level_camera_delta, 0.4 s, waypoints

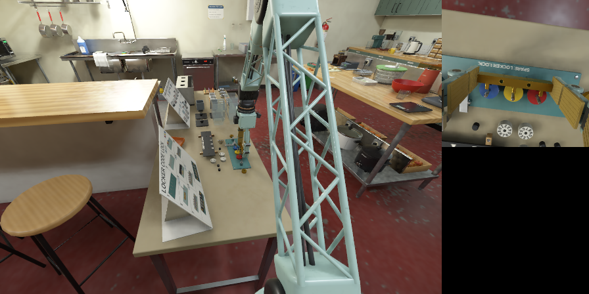R 129 628 857, 0 100 0, 14 0 -99, 123. Base. Head -31 36. Camera 680, 0 59 81, 100 0 0

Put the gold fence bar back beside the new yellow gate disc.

R500510500500499500490 B500500500
